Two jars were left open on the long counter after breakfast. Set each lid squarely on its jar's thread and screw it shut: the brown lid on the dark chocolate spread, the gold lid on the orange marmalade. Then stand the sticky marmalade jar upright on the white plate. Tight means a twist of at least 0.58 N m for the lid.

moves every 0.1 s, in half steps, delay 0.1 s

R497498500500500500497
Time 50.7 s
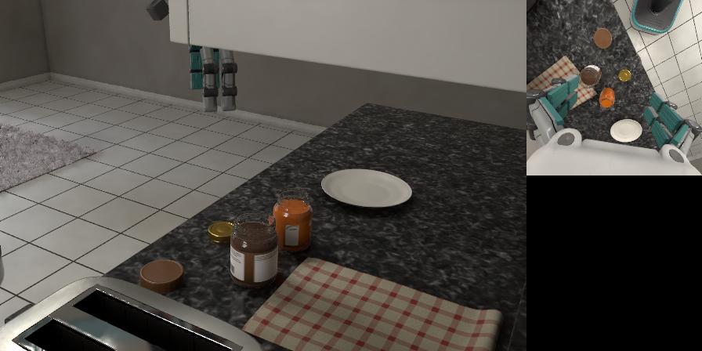C524 R480564464500600500475500597120e369463493

R494506497500490500500
R489520494500474500491
R484536485500456500500
R477552478500438500492
R473564473500422500500
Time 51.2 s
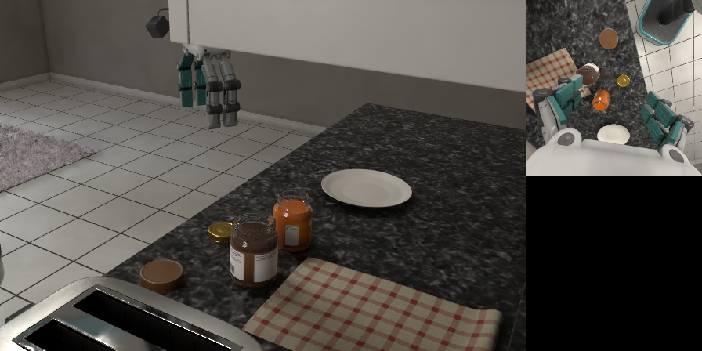C524 R477570461500600500450500587109e370464492

R470574470500412500492
R469578469500408500500
R469578469500408500495
R470576467500408500500
R469576469500406500500
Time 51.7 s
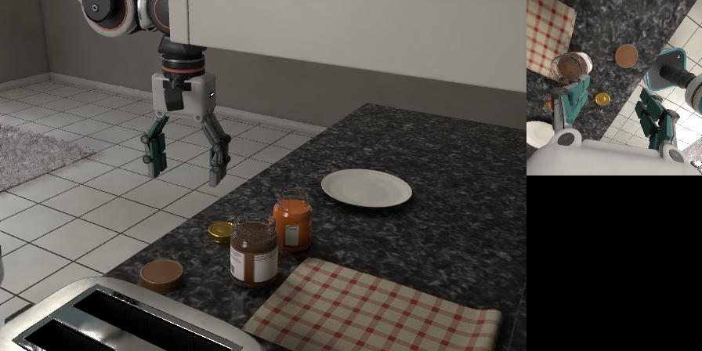C524 R470593452500600500402500518092e375467487

R466576466500406500500
R465574464499408499500
R468564467499418499500
R474550475499432501500
R482536484499452501500
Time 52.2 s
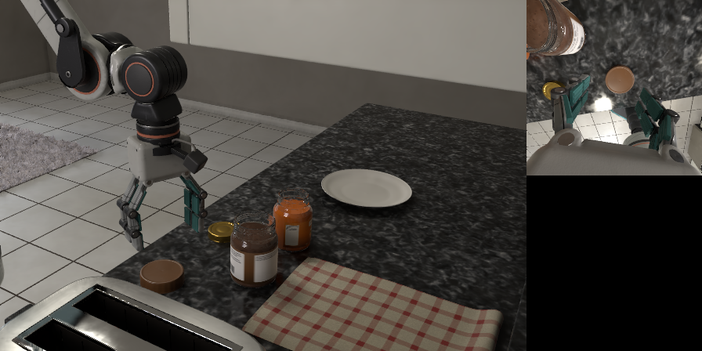C524 R461614443501600501422501438092e383474479

R490522492500470500500
R493510498500486500500
R496502501499496501500
hold
R499496501500500500500
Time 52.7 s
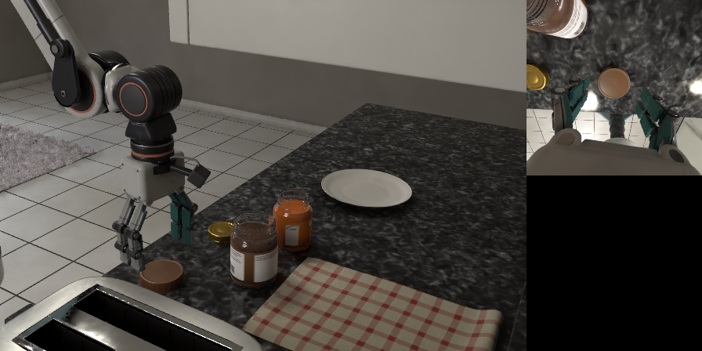C524 R459619441500600500436500423092e386477476

hold
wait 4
R496496501
R496494501
hold
R497496503
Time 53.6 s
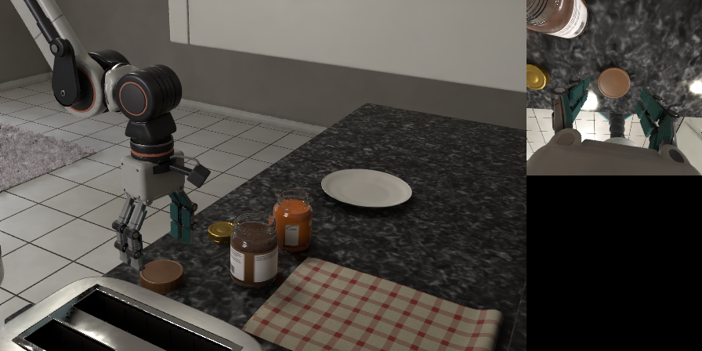C524 R459618441500600500436500423092e386477476

hold
hold
R500514500500500500494
R503532500
R503540500
R500538503
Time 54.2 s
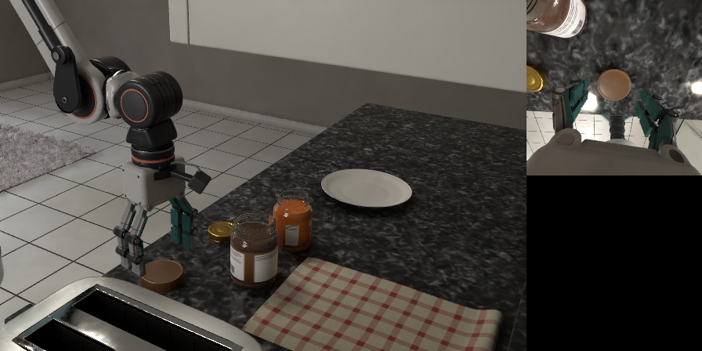C524 R460622441500600500436500423087e388479475

R499530501
R497520500
R497512500
R497504503
R497500503
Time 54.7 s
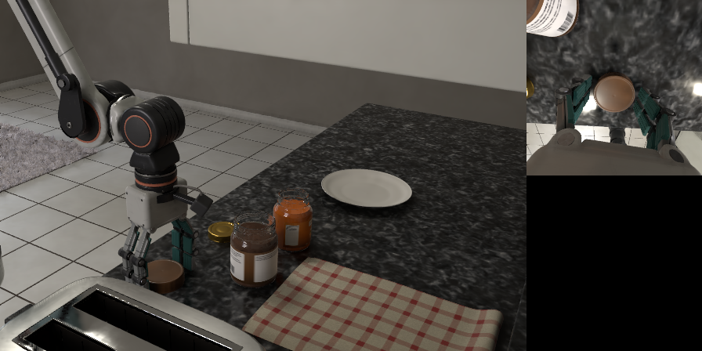C524 R460631441500600500436500423086e393484472

hold
hold
R499496501500500500460
R499496501500500500460
R499496501500500500460
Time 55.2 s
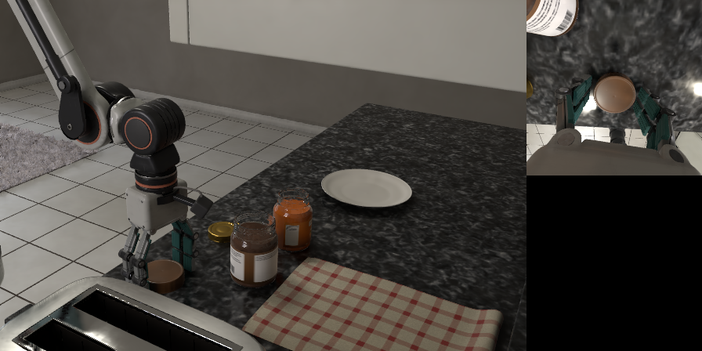C524 R460631441499600500436500423085e394484472

R499496501499500499460
R497496503499500499490
R496498501500500500490
R497498500500500500490
hold
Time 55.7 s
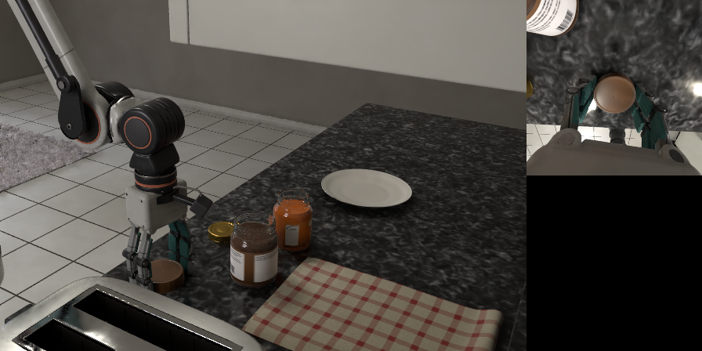C524 R460631441500600500436500423071e394484472

hold
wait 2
R501476504
R505452506
R517432509497500497500
R529416514496500493500
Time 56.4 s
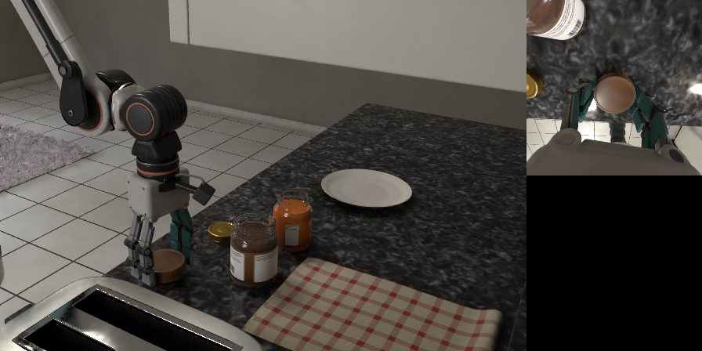C524 R461624441500600500436500423071e391481474

R539402519493500490500
R546398521491500490500
R560410527491500490500
R575432532492500488500
R575472532492500488500
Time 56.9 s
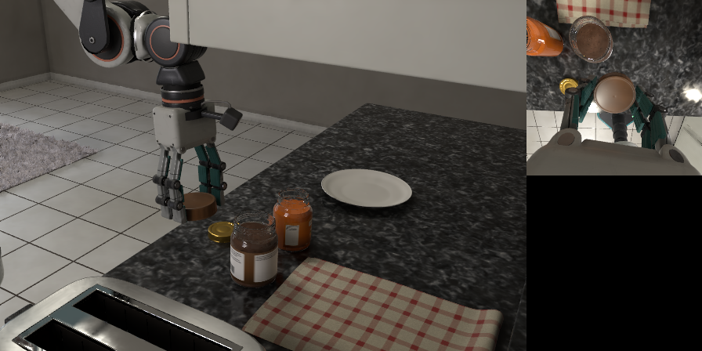C524 R475599447508599493436499423071e381471484

R564504528493500490500
R544512519
R525506512
R508500506
R500498503
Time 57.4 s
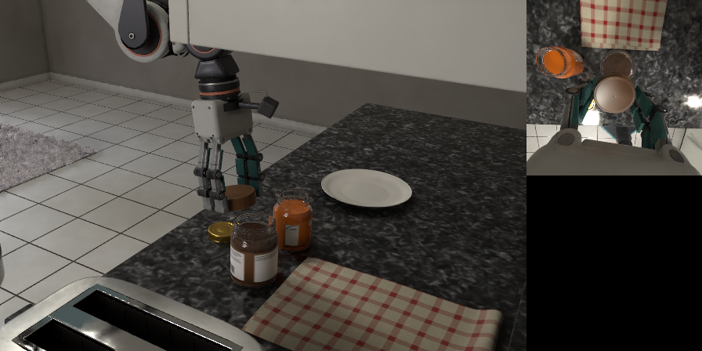C524 R489600452513599489436500423071e386474487

hold
hold
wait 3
R510504491
R524512481
R528514477
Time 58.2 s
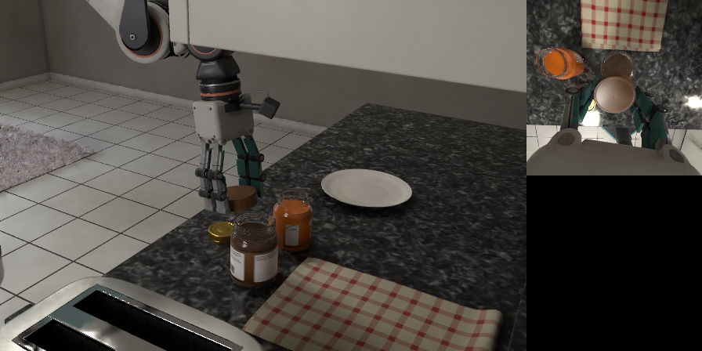C524 R490600452513599489436500423071e388475486

R524510478
R518504484500500500500
R512500489503500503500
R506502495507500507500
R503504497512500513500
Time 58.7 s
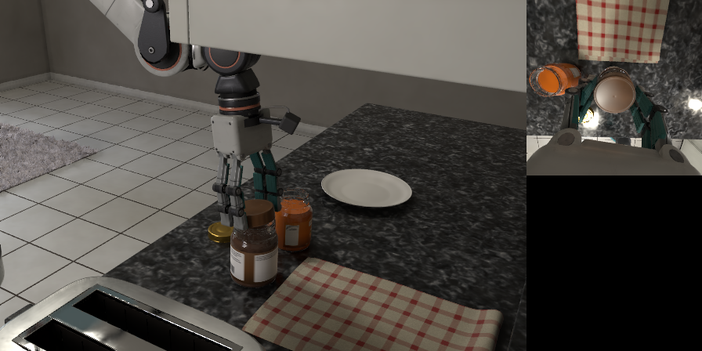C524 R497604446511599490436500423071e393480483

R500506500512500516500
R499510501511500515500
R499512501507500507500
R497508503
R494502503
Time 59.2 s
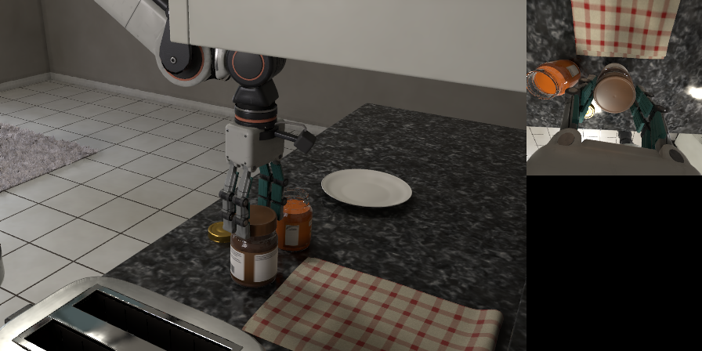C524 R498607445500600500436500423071e399487479

hold
R497504503
hold
R497504503501502501500
R497508503500514500500
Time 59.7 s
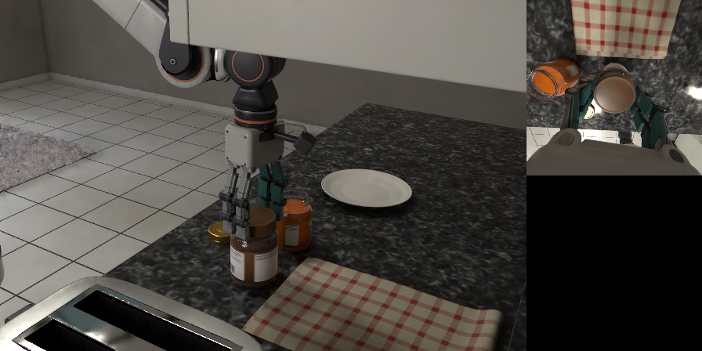C524 R498607445500600500436500423071e399487479

R496514504500532500500
R497514503501564499500
R497514503501592499500
R497514503500604500500
R497514503500608500500
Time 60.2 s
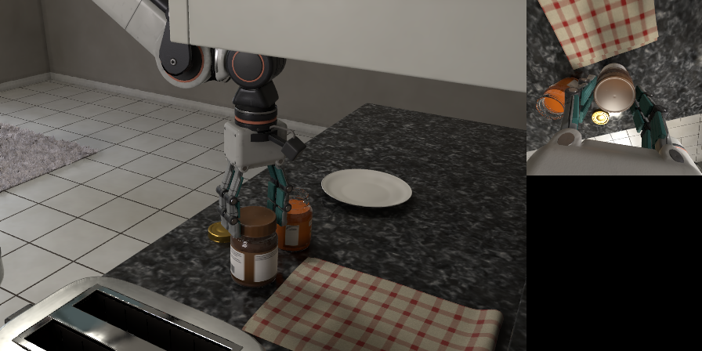C524 R498607446500600500408500460071e400487479

R497514503500608500500
R497514503500608500500
R497514503500608500500
R496514501500608500500
R496514501500608500500
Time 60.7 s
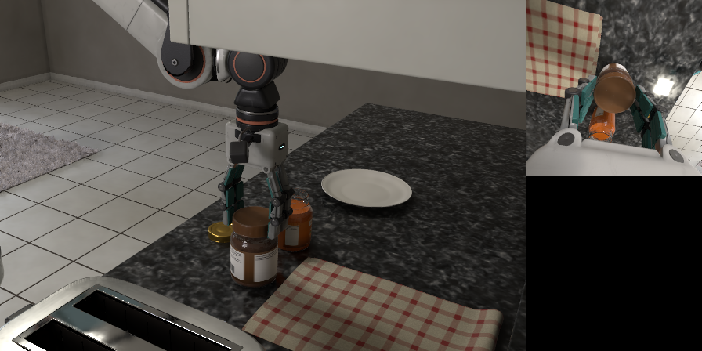C524 R498607446500600500419500559071e400488479

R496514501500608500500
R496514501500608500500
R494514503500608500500
R494514503500608500500
R494514503500608500500
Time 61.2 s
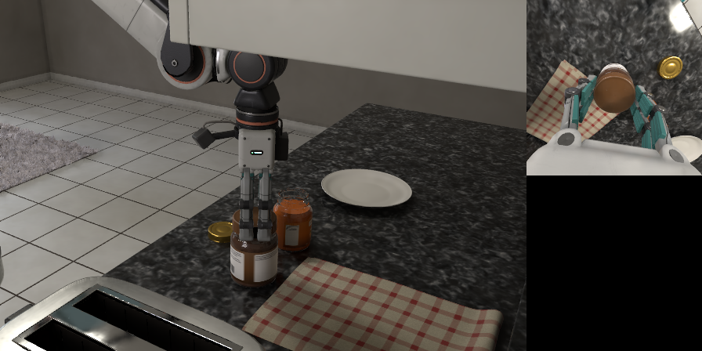C524 R498607445500600500510500600071e400488479

R494514503500608500500
R494514503500608500500
R494514503501608501500
R496514504501604501500
R496514504500594500500
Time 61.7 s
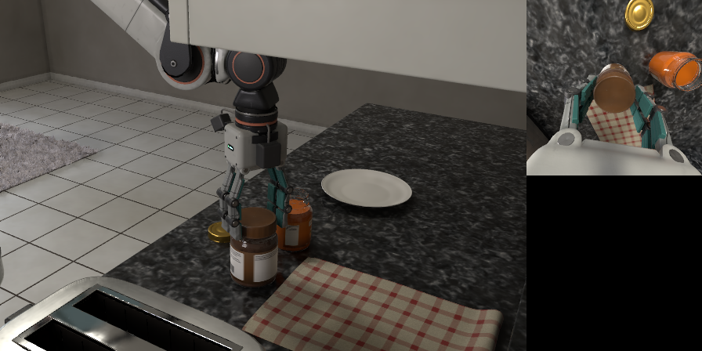C524 R498607445500600500591500542071e400488479

R496512504500576500500
R496506504500544500500
R496498504500516500510
R496496504
hold
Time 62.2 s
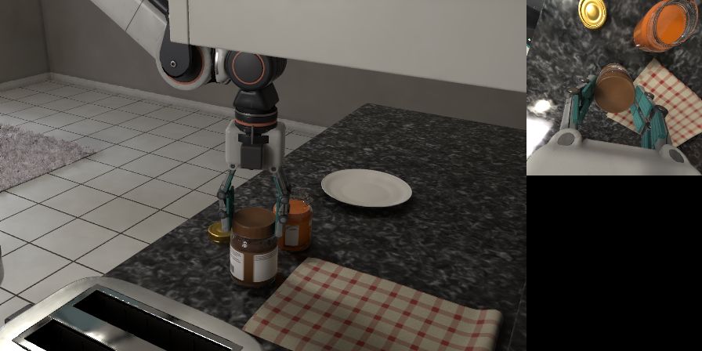C524 R498607445500600500599500487072e400488479

hold
R496492501
R497472503
R498456504
R497466503
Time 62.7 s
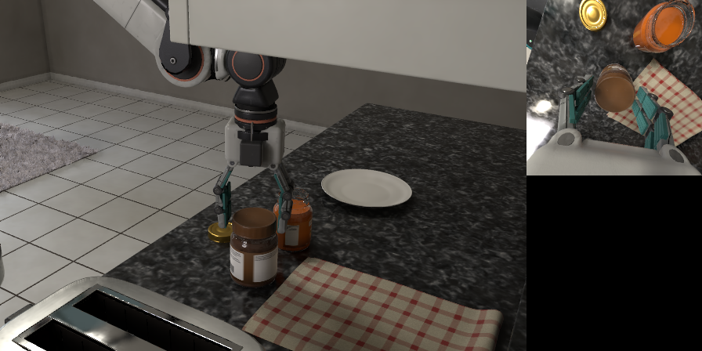C524 R498605445500600500599500487081e399486479

R499486501500500500469
hold
hold
hold
hold
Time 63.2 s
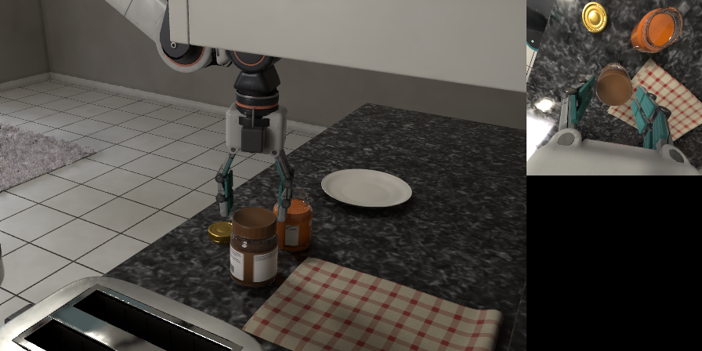C524 R498601445500600500599500487069e397485480

hold
R496498501
R496506501
R499516501
R499518501
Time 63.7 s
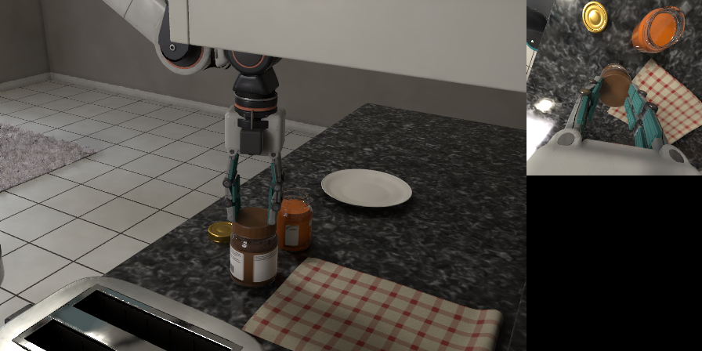C524 R498602445500600500599500487051e397485480

R499524501
R500532500500506500500
R500536500500516500500
R500536500501532501496
R500536500501546501500
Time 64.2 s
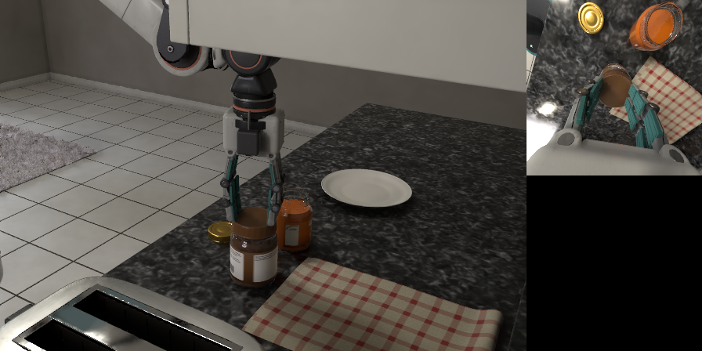C524 R497602446501600500597499478053e398486480

R500536500501552501500
R500536500501552501500
R500536500501548501500
R500536500503544503500
R501536499501532501500
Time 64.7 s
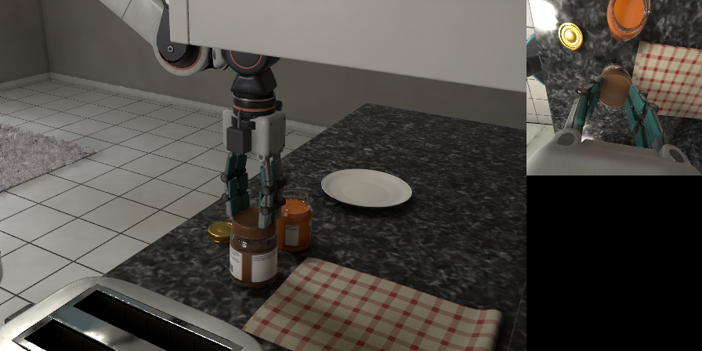C524 R497602446501600499579499439052e398486480

R501536499501520501500
R501536499501512501500
R501536499501508501500
hold
hold
R499508499
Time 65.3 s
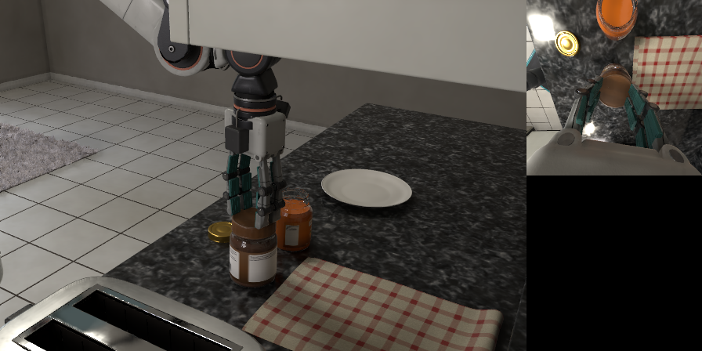C524 R498602446500600499572499430053e398486480

R500484500501502501508
R497482506501486501500
R490486512500468500505
R485490519499446499500
R485492525500428500504
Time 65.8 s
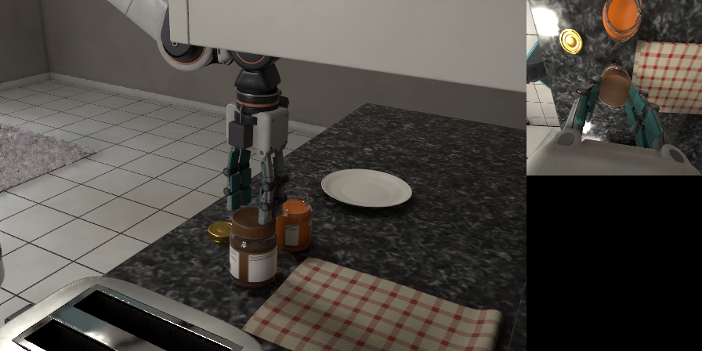C524 R498600447499600500579501439054e397484481

R486494529500416500500
R484494530500408500503
R483494532500404500500
R483494532500404500504
R484494533500404500500
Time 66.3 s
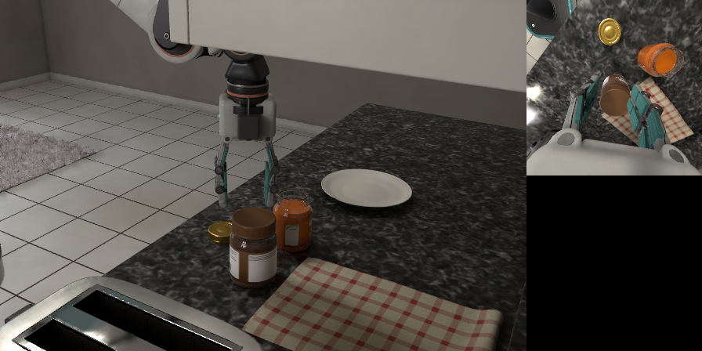C524 R494599454500600499599500517061e394480484

R484494533500404500503
R483494532501404501500
R484496530501404501504
R484498530500404500500
R484498533500404500503
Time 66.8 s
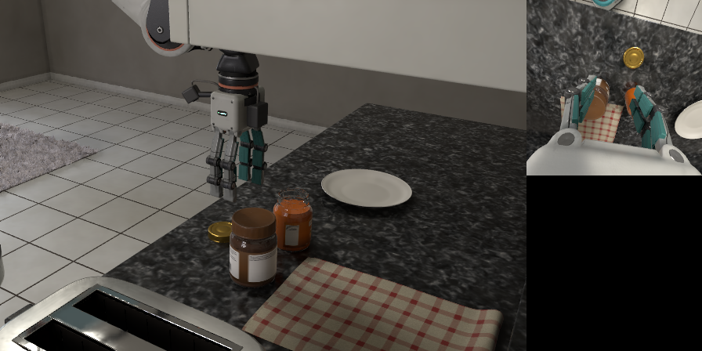C524 R490599463500600500545500590073e391477488

R484502533500406500500
R484506530500404500504
R486512526500404500500
R486518523500404500500
R489522521500404500500
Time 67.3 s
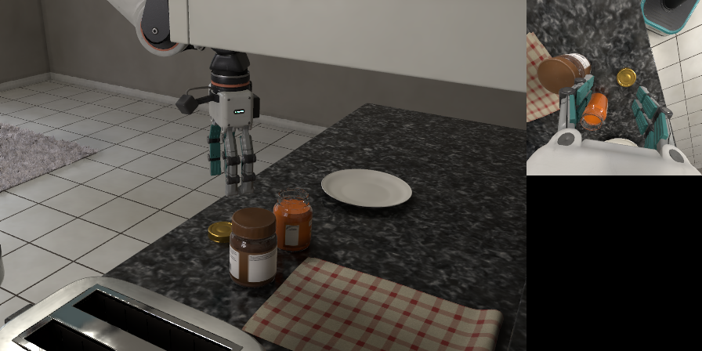C524 R487601471500600500454500589080e389475491

R489524518500404500500
R491526517500404500500
R492526515500406500500
R492526515500406500500
R491526514500404500500
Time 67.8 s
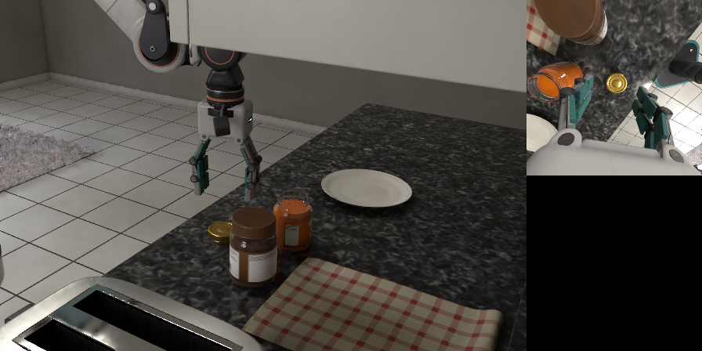C524 R484608476500600500401500515080e392477492

R491528511500404500500
R494528508500408500500
R497524508500420500500
R495516507500438500500
R496510504500460500500
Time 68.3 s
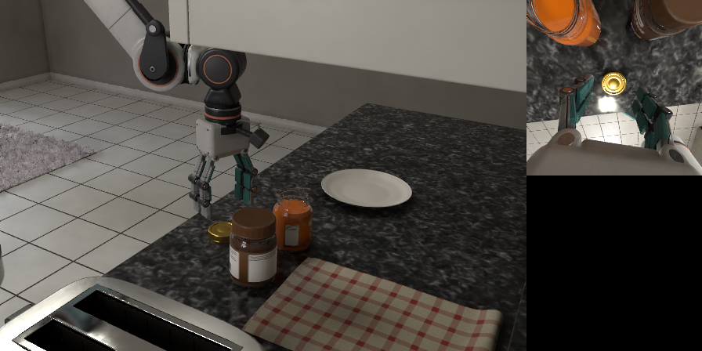C524 R483617479500600500426500433080e396480493

R497506503500476500500
R499502501500488500500
hold
hold
hold
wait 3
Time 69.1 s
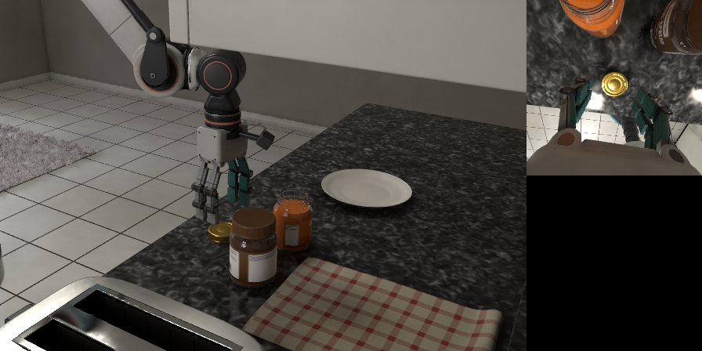C524 R483619479500600500442500418080e397481493

R496512501500500500494
R496528501
R499534501
R500534500
R499528501
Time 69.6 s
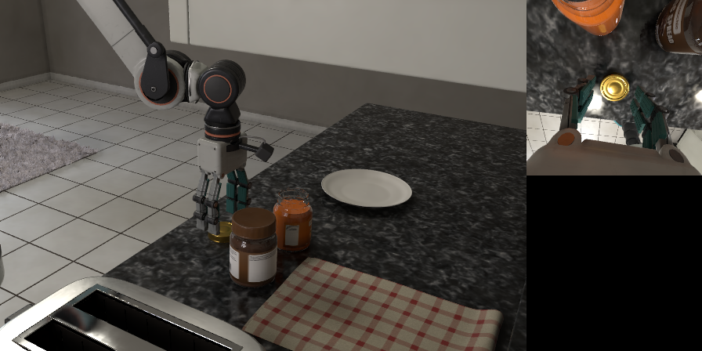C524 R483626480500600500442500418074e400484492

R499518501
R497510500
R497504500
hold
hold
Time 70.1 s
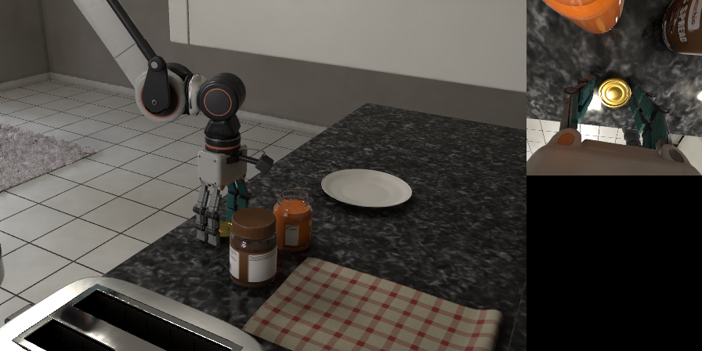C524 R483630479500600500442500418074e403488492

R499496501500500500460
R499496501500500500460
R499498501500500500460
hold
R497498500500500500460
R497496500500500500490
R497496500500500500490
R499498501500500500490
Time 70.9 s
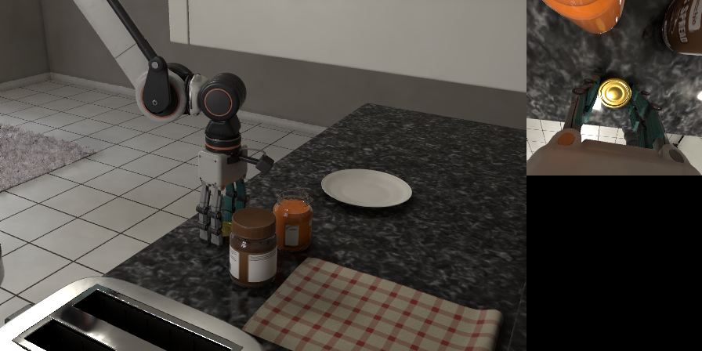C524 R483630479500600500442500418059e403488492

hold
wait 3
R499480501
R503460500499500499500
R510442502497500497500
R518430502496500493500
